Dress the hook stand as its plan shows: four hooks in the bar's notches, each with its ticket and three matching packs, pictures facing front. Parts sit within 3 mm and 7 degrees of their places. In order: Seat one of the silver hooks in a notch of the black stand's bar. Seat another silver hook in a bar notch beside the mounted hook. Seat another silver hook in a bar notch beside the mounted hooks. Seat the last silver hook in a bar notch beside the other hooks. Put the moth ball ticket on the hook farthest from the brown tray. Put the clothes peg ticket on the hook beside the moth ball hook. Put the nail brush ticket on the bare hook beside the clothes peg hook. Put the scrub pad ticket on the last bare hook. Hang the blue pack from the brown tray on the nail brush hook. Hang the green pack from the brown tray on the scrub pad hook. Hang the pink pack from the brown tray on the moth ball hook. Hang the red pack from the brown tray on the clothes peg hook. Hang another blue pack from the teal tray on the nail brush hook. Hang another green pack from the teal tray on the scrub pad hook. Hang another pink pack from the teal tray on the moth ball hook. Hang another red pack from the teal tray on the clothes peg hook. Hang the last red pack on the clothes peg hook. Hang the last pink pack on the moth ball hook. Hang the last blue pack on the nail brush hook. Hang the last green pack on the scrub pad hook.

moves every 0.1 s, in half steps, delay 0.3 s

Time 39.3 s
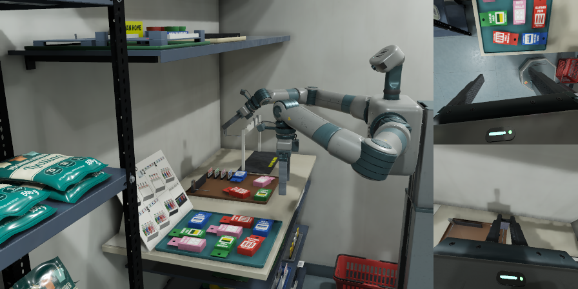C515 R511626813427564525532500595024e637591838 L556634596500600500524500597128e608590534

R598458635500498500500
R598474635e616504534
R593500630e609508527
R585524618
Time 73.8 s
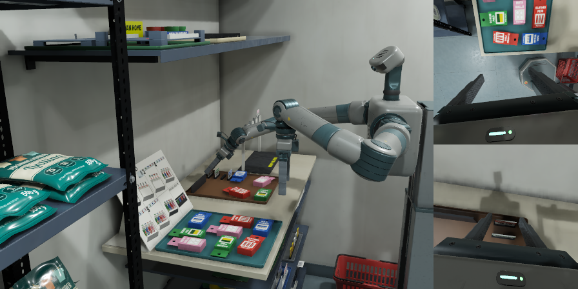C515 R485688804439577521533500595077e607618812 L555634596500600500524500597128e608590534

R502498500500500502497
hold
R504498501500500500497
hold
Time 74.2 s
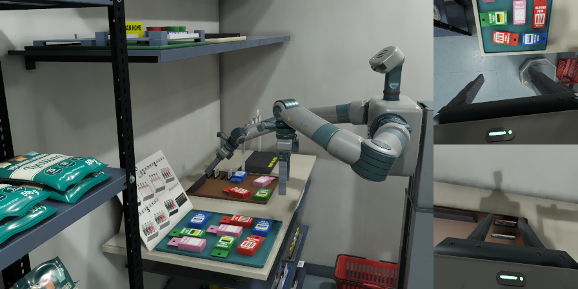C515 R485689805440577521533500595071e607618812 L555634596500600500524500597128e608590534

R504498501500500500497
hold
R504498501500500500497
hold
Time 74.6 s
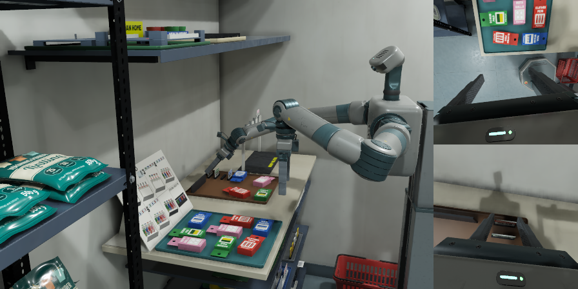C515 R485688804439577521533500595062e607618812 L555634596500600500524500597128e608590534

R502498500500500500497
hold
hold
hold
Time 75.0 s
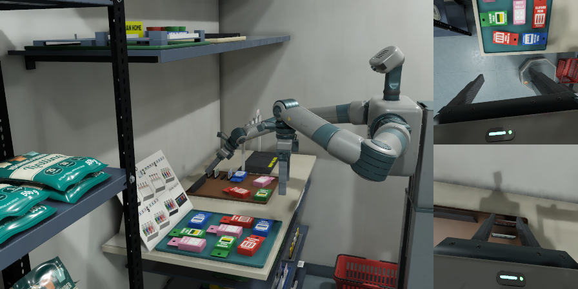C515 R485688804439577521533500595060e607618812 L555634596500600500524500597128e608590534

R502470502
R501438504
R496396511e495446507
R490370519e495430507
R482352529
R478344541
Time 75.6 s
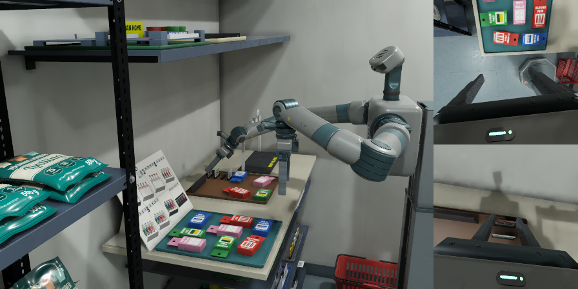C515 R485683805439577521533500595059e607614813 L555634596500600500524500597128e608590534

R486344554
R503350568
R534372586
R566392602
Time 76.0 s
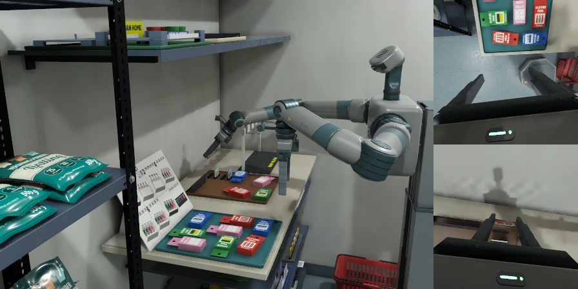C515 R482664808439577521533500595059e607605814 L556634596500600500524500597128e608590534

R590416613
R606430618
R614444616
R619452614e610480576
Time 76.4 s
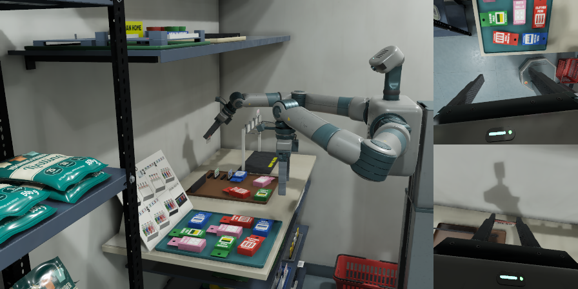C515 R487640823439577521533500595059e615593823 L555634596500600500524500597128e608590534

R621460613
R623464613
R625468613
R627470614
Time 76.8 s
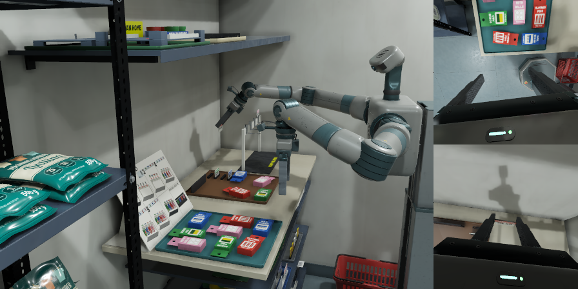C515 R505631842439576521533500595059e633590836 L556634596500600500524500597128e608591534

R627472612500498500500
R628474610
R624476605
R617480600
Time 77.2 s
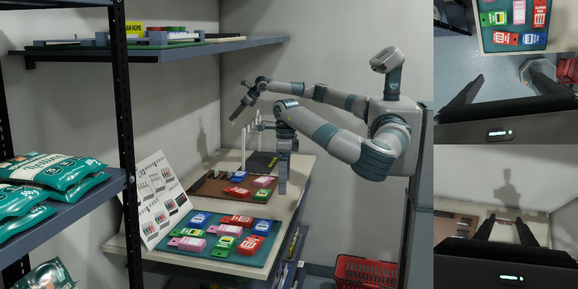C515 R522627858439576521533500595059e648590843 L556634596500600500524500597128e608591534

R598484582e574498516
R575488563
R548492538
hold
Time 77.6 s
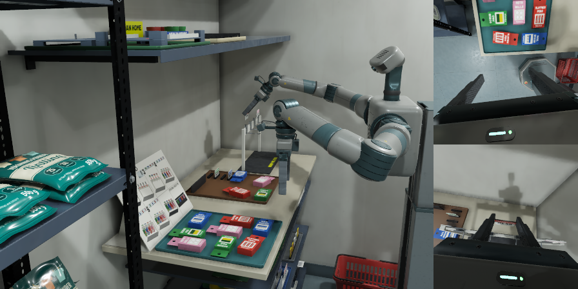C515 R542623875439576520532500595059e666591849 L556634597500600500524500597128e608591534

hold
hold
hold
hold
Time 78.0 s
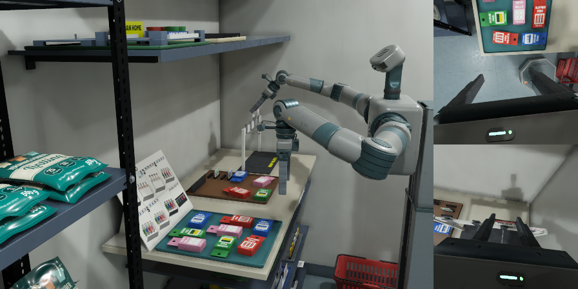C515 R552622883439576520532500595059e673591850 L556634597500600500524500597128e608590534

hold
hold
R501496496
hold
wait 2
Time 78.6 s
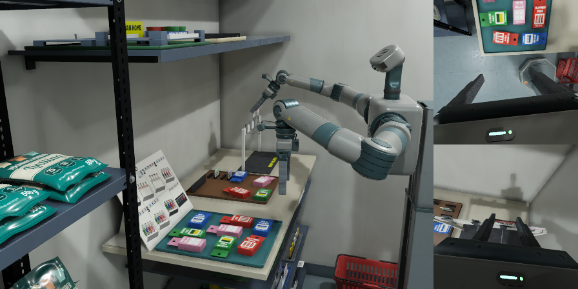C515 R552622884439577520532500595059e674591850 L556634597500600500524500597128e608590534

hold
R502500498
R504504499501500504500
R504508499503498505500
R504510499
R503510496
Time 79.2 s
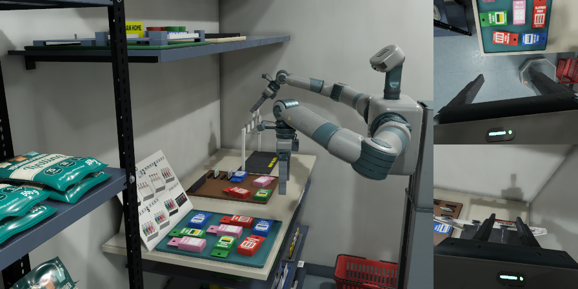C515 R552622883439577520532500595059e673591850 L556634597500600500524500597128e608590534

R503512496500500502500
R503514496
R502514498
R502512498
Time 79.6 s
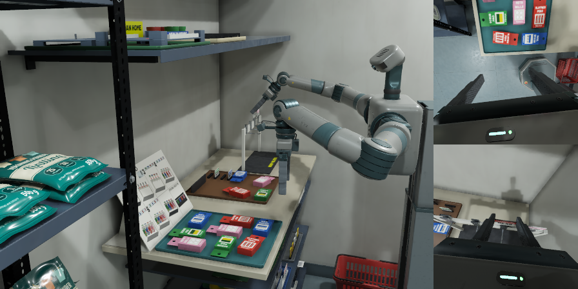C515 R552624883437575521531499595059e676592850 L556634597500600500524500597128e608590534

R502508498
R502504498
R502502498502500500518
hold
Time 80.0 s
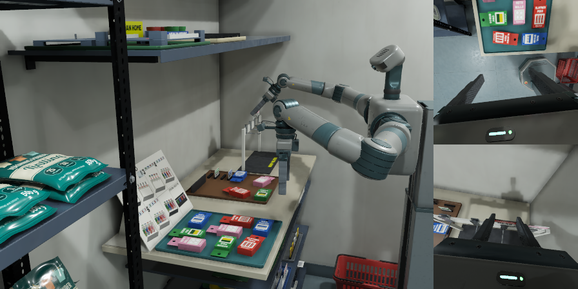C515 R552626883437575521531500595059e676593851 L556634597500600500524500597128e608590534

hold
R504498499500500500500
hold
hold
